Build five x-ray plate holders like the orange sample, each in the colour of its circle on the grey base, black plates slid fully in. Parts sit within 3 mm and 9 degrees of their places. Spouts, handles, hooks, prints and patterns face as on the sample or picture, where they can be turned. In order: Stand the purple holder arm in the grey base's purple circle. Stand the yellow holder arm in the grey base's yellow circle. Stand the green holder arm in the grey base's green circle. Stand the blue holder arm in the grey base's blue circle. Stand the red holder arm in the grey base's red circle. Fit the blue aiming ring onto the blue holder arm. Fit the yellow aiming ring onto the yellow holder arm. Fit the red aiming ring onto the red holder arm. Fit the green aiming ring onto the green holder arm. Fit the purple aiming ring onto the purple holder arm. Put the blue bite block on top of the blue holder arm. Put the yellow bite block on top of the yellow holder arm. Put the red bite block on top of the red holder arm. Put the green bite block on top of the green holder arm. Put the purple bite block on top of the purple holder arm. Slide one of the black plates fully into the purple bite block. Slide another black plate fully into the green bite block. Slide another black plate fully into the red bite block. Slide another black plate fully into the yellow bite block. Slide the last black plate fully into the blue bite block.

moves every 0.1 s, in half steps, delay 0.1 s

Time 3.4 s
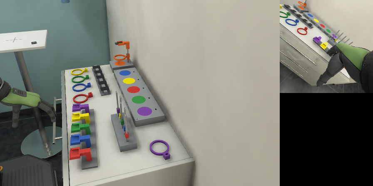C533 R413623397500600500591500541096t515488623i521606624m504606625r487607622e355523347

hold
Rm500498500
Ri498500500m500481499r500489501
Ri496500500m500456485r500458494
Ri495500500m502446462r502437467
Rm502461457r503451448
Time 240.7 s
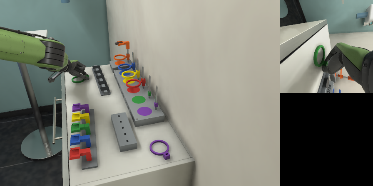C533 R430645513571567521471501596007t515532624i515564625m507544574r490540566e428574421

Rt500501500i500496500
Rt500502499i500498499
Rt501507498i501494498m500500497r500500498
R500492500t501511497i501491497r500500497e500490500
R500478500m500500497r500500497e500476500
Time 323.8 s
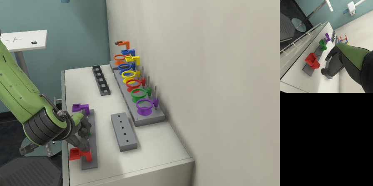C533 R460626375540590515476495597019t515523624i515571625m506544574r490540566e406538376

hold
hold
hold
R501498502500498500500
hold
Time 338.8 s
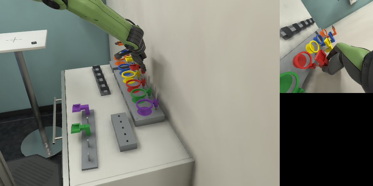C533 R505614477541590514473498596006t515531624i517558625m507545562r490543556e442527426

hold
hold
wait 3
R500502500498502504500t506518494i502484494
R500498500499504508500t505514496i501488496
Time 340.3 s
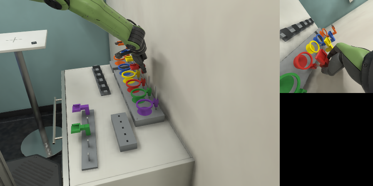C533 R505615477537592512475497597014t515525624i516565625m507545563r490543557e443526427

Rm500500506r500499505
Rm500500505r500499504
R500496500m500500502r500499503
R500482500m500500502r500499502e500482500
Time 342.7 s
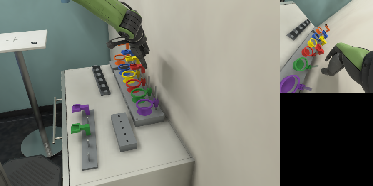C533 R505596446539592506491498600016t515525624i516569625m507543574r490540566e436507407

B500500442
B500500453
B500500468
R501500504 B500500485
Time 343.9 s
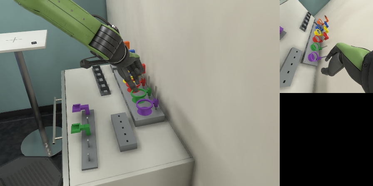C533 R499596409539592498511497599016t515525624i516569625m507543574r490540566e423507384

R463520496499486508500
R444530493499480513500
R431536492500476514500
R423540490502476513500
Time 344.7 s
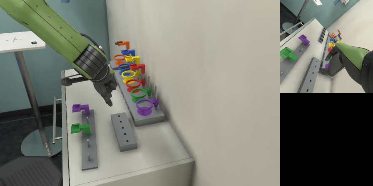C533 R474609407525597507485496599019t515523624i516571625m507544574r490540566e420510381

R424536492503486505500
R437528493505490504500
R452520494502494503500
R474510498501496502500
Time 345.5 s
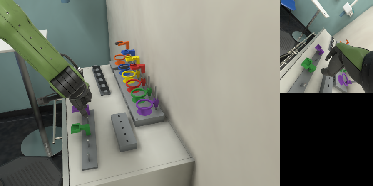C533 R455618405519597514474492596019t515523624i516571625m507544574r490540566e414514377

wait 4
R500504500
R500516500e500518500
R500534500e500532500
R500548500e499544498
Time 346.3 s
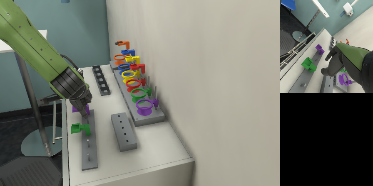C533 R454619405519597514474492596019t515523624i516571625m507544574r490540566e414515377

R502552499e499546498
R502546499e500544500
R501536502e501538502
R501518502e501520502
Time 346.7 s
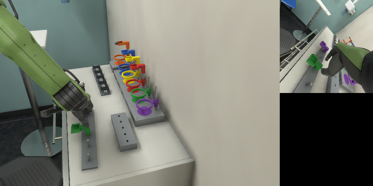C533 R454630404520597513474492596019t515523624i516571625m507544574r490540566e414525377

hold
hold
hold
hold
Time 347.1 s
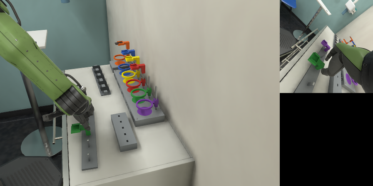C533 R455632404519597514474492596019t515523624i516571625m507544574r490540566e414528377

hold
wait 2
R498506501499502498500
R498512501497502495500
R498520501494504492500
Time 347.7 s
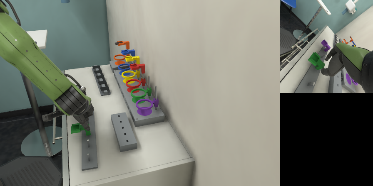C533 R454633404520597513474492596019t515523624i516571625m507544574r490540566e414528377

R497524502493506490500t500504500i500496500
R498522504493506490500i500495500
R500516503494506492500t500504500i500495500
R500508500t500503500i500495500
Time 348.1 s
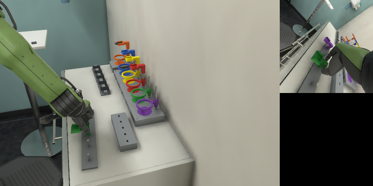C533 R454637405527596508478499597015t515526624i516568626m507544574r490540566e412530375

R500502500t500503500i500495500
Rt500503500i500495500
Rt499503500i500495500
Rt499503500i500494500
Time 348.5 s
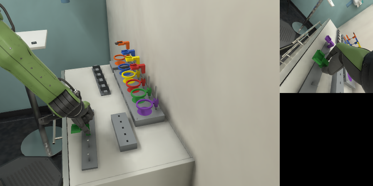C533 R454638405529596506479500598008t516529624i516562626m507544574r490540566e411530375

Rt499500500i500497499
Rt501504499i501494498m500500499r500500499
Rt501509497i502490496m500500497r500500497
Rt501511497i502489496
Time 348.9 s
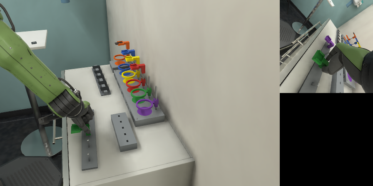C533 R454638405529596506479500598006t515530624i516559626m507544573r490540565e411530375

Rm500500497r500500497
Rt501511497i502489496m500500497r500500497
R498490501m500500497r500500497e500490500
R498474501m500500497r500500497e500474500
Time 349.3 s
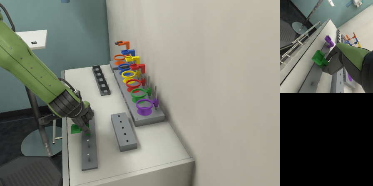C533 R454637405529596506479500598005t515531624i516559625m507544569r490540561e411530375

R498460501e500460500
R498458501m500500497r500501497e500458500
R498468501e500468500
R500486500i501490497m500500497
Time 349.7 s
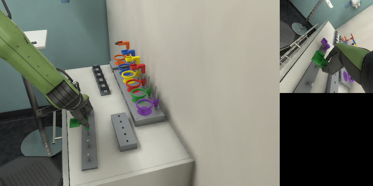C533 R454630405529596506479500598006t515531624i516559625m507544566r490541558e411523375

Rm500500497r500501499
hold
R500500500m500501498r500501499
hold
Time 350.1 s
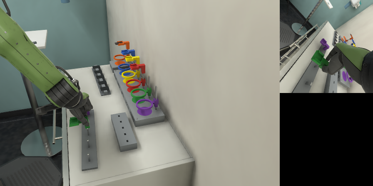C533 R454629405529596506479500598006t515531624i516559625m507545563r490542556e411521375

hold
B500500505
B500500515
B500500526
R501498504 B500500536
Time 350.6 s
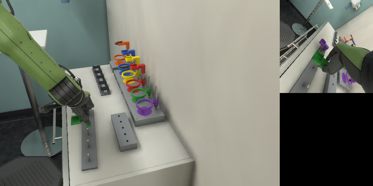C533 R456629408528596507476500597006t515531624i516559625m507545562r490542556e413521377

R501498504 B500500545
B500500553
B500500560
B500500567
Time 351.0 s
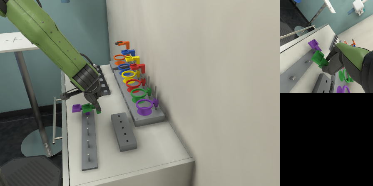C533 R462629429527596511463500593006t515531624i516559625m507545562r490542556e423521390

R500498503 B500500572
B500500576
B500500578
B500500580
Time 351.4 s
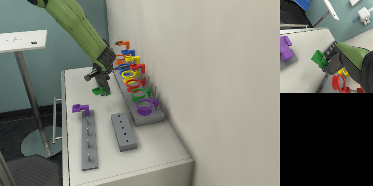C533 R465629462524596517443500582006t515531624i516559625m507545562r490542556e435521414

B500500580
Rt502511497r500501500 B500500578
B500500575
B500500571
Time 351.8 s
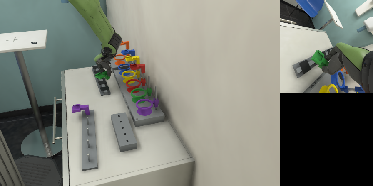C533 R460629497519596522425500566006t516531624i516559625m507545562r490543556e443521443

B500500566
B500500559
B500500551
B500500542
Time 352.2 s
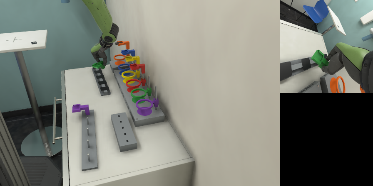C533 R451629523515596525414500551006t516531624i516559625m507545562r490543556e444521469

R500500497 B500500533
B500500523
R500500497 B500500512
R500500497 B498500504
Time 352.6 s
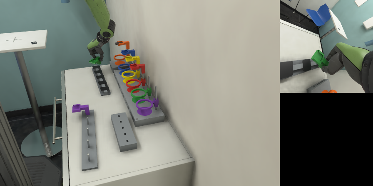C533 R444629535513596526410500543006t516531624i516559625m507545562r490543556e442521482

B489500500
R500498497 B476500499
B464500499
B453500500
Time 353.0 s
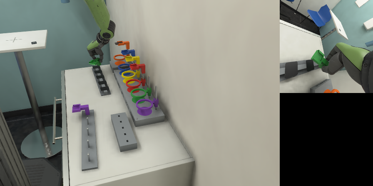C533 R445629529512596526409500542006t516531624i516559625m507545562r490543556e442521478

B445500500
B439500500
B437500500
B437500500
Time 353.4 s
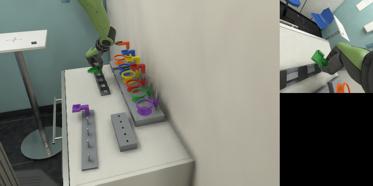C533 R448629504512596526409500542006t516531624i516559625m507545562r490543556e445521455

B441500500
B447500500
B456500500
B467500500
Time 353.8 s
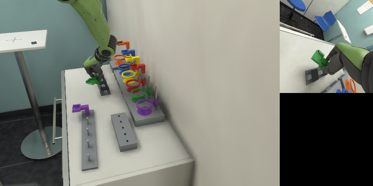C533 R452629476512596527409500542006t516531624i516559625m507545562r490543556e449521425

B479500500
B491500499
B499500489
B501500472
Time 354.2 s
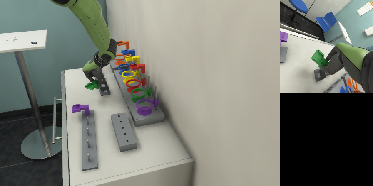C533 R452629471512596527410500543006t516531624i516559625m507545562r490543556e450521419

R502500499 B500500455
B500500447
B500500449
B500500462
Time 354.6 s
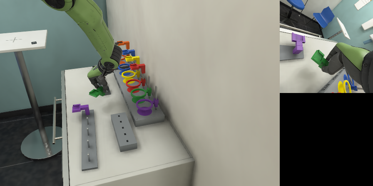C533 R462629453516596524416500554006t516531624i516559625m507545562r490543556e451521405

B500500482
hold
R496500505
hold
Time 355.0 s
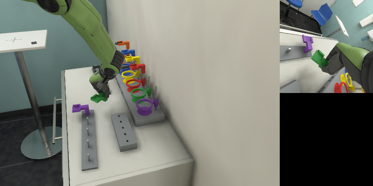C533 R464629447517596524419500559006t516531624i516559625m507545562r490543556e452521396

hold
hold
hold
hold
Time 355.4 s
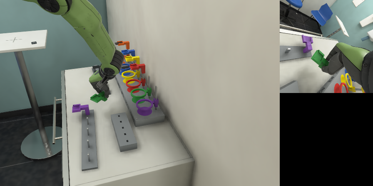C533 R464629447517596524419500558006t516531624i516559625m507545562r490543556e452521396

R519488506497504502500
R542474512493510505500
R565462516492516506500
R577454520492522506500
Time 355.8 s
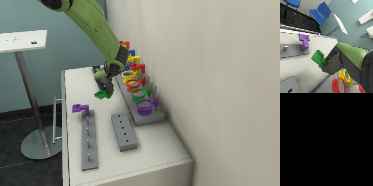C533 R472625449516597519423500564006t516531624i516559625m507545562r490543556e453519400

R583448521492526503500
R583446518494530502500
R582446516498532501500
R581448514502534499500
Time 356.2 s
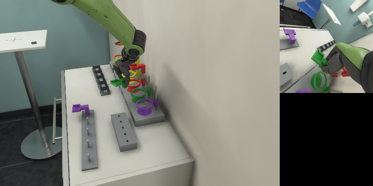C533 R488614452516598512436501577006t516531624i516559625m507545562r490543556e453517404

R578450514503534498500
R574454512504534495500
R568464511507532493500
R557474509510528490500
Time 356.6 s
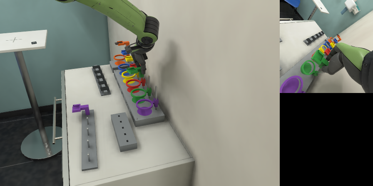C533 R505604455521597509458500591006t516531624i516559625m507545562r490543556e454516406

R533496502509520492500
R512514499505512494500
R500514500
hold
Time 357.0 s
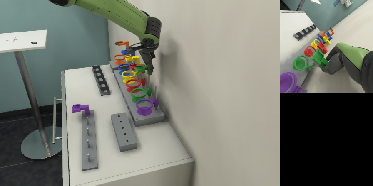C533 R511604455527596511470497595006t516531624i516559625m507545562r490543556e453519404

hold
hold
hold
R500490500500500503500
R501480504499500506500
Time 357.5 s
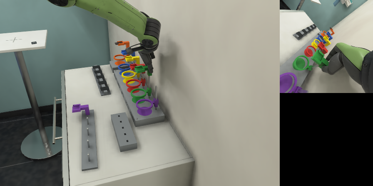C533 R511604456527596511470497595006t516531624i516559625m507545562r490543556e453519404

R500476507500500507500
R499480506497500507500
R500486503498500504500
hold
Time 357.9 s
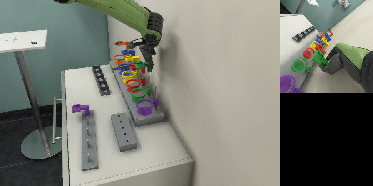C533 R511599457522597510470497595006t516531624i516559625m507545562r490543556e454517406

hold
hold
hold
hold
R500508500e500510500
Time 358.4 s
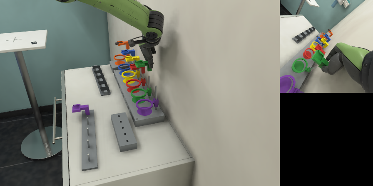C533 R511599457522597510470496595006t516531624i516559625m507545562r490543556e454517406

R500522500t500511497e500522500
R500528500e500528500
R500520500e500520500
hold
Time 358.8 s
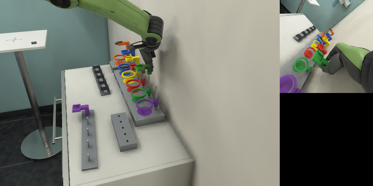C533 R511604457522597510470496595006t515531624i516559625m507545562r490543556e454522406

hold
hold
hold
hold
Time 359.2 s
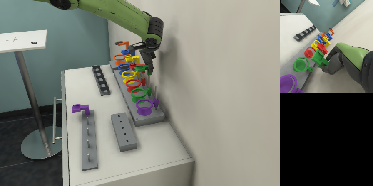C533 R511604457522597510470496595006t515531624i516559625m507545562r490543556e454521406

hold
hold
hold
Rt502516495i502484494m500500501
R500502500t502518494i503483493
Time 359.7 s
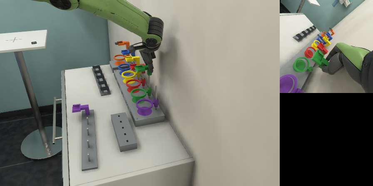C533 R511604457522597510470496595006t515531624i516559625m507545562r490543556e454522406

R500506500i503482493
R500508500500502497500t502518494
R500506500
R497506500
